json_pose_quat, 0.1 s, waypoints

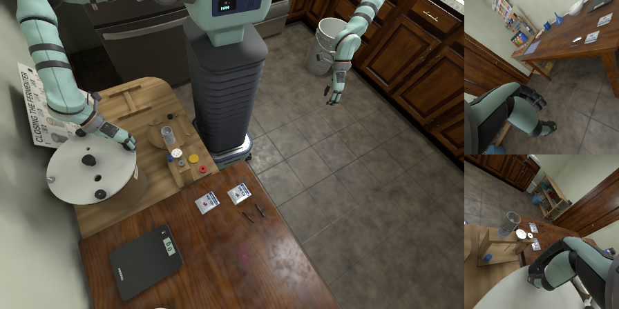R 371 -496 238, 0 1 -100, 69 72 0, 19, tips 13 20 104, 16 52 106, 3 52 105. L 411 288 223, 0 0 -100, -97 26 0, 32, tips 13 -17 104, 17 -61 105, 3 -62 105. Base. Camera 788 -346 868, -38 23 -90, 38 92 7
{"right": {"position": [0.371, -0.496, 0.238], "rotation": [0.002, -0.373, -0.928, -0.003], "gripper": 0.019, "thumb": [0.013, 0.020, 0.104], "index": [0.016, 0.052, 0.106], "middle": [0.003, 0.052, 0.105]}, "left": {"position": [0.411, 0.288, 0.223], "rotation": [0.002, 0.608, -0.794, -0.001], "gripper": 0.032, "thumb": [0.013, -0.017, 0.104], "index": [0.017, -0.061, 0.105], "middle": [0.003, -0.062, 0.105]}, "base": [0.000, 0.000, 0.000]}

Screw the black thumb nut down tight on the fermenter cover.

{"right": {"position": [0.371, -0.498, 0.237], "rotation": [0.003, -0.470, -0.883, 0.000], "gripper": 0.003, "thumb": [0.017, 0.056, 0.088], "index": [0.016, 0.027, 0.093], "middle": [0.004, 0.040, 0.099]}, "left": {"gripper": 0.033, "thumb": [0.013, -0.016, 0.104]}, "base": [-0.001, 0.001, 0.000]}
